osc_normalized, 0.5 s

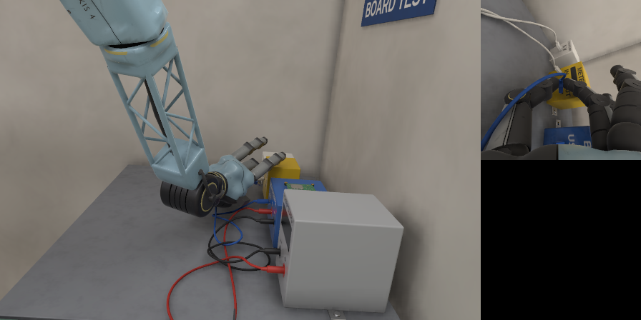R 931 -41 66, 84 50 -20, 39 -31 87, 3, tips 0 -14 175, 30 95 176, 0 12 177, -30 95 176. Camera 413 -744 378, 55 79 -29, 83 -55 7

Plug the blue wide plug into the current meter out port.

[0.063, -0.006, -0.019, 0.000, 0.000, 0.000, 1.00, 0.000, 0.014, -0.009, 0.000, 0.000, 0.000, 0.000, -0.019, -0.012, 0.000, 0.000, 0.000]
